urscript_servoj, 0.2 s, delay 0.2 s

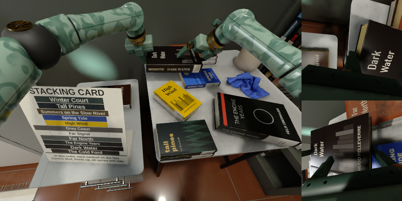R joints 97 21 -69 59 105 -77 40, 752 -91 866, 36 46 -81, 32 -88 -36, 110. L joints 110 15 -98 52 117 -82 69, 739 120 838, 26 -13 -96, 12 -98 16, 0. Torso joints 167. Base. Head 9 52. Camera 225 12 1190, 61 9 -78, 15 -99 0
servoj([1.6867, 0.3636, -1.1977, 1.0253, 1.8333, -1.3401, 0.6972]) # right
rq_move(0) # right
servoj([1.9249, 0.2596, -1.7109, 0.9023, 2.0460, -1.4372, 1.1991]) # left
rq_move(255) # left
set_torso([0.167])
set_base([0.000, 0.000, 0.0000])
set_head([0.1501, 0.9002])

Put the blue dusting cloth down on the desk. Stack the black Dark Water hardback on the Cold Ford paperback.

servoj([1.6769, 0.3531, -1.1802, 1.0264, 1.8604, -1.3271, 0.6645]) # right
servoj([1.9242, 0.2580, -1.6971, 0.9144, 2.0521, -1.4128, 1.1982]) # left
set_base([-0.004, 0.017, -0.0070])
